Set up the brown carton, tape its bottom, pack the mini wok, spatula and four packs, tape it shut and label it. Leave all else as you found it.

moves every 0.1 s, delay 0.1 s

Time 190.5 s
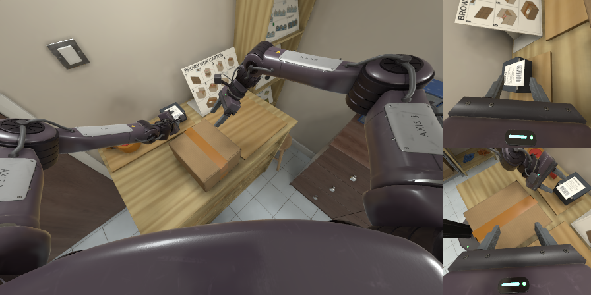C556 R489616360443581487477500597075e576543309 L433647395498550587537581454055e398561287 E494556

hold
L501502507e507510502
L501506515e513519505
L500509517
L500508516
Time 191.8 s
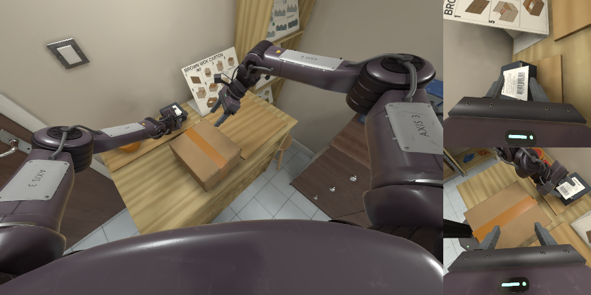C556 R489615360443581487477500597075e576543309 L433653407497550587537581455055e409571290 E494556

L500498499
L499498499500500500460
L500499499500500500473
hold
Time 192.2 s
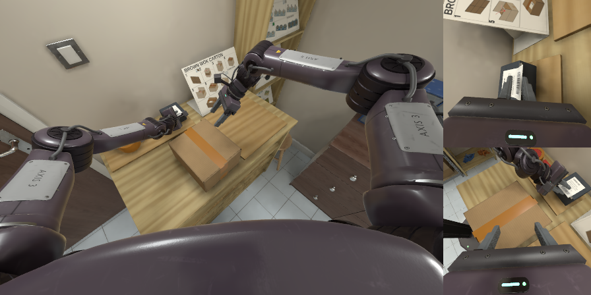C556 R489615360443581487477500597075e576543309 L433653407497550587537581455015e409571290 E494556

hold
hold
hold
L501496498
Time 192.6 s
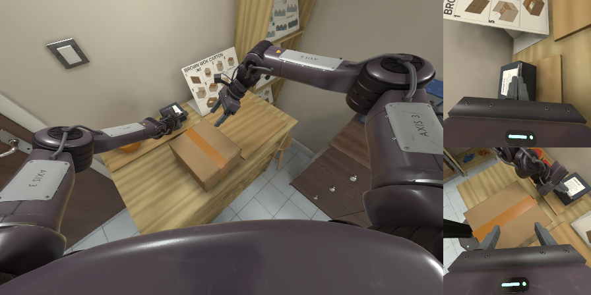C556 R489615360443581487477500597075e576543309 L433653407497550587537581455000e409571290 E494556

L503485495
L506473491
L508469487e487480498
L511471485e489482498
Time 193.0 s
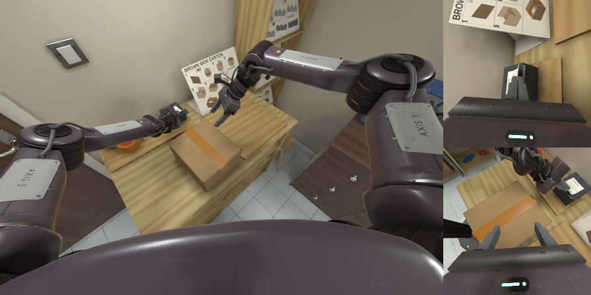C556 R489615360443581487477500597075e576543309 L434647405497550587537581455000e405567289 E494556

L513473484e489484496
L513474481e489486495
L508478470e481486488
L503483458e475487482
